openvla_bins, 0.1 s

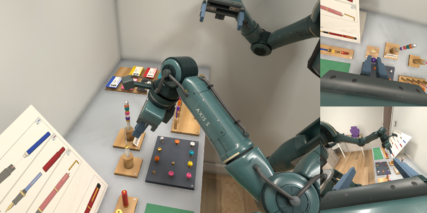R 193 -271 788, -23 78 -58, -97 -24 6, 110. L -56 61 643, -46 64 61, 21 -59 78, 14. Camera 593, 1 -79 -61

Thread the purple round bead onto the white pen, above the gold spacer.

128 128 128 128 128 128 255 123 126 128 128 128 128 0
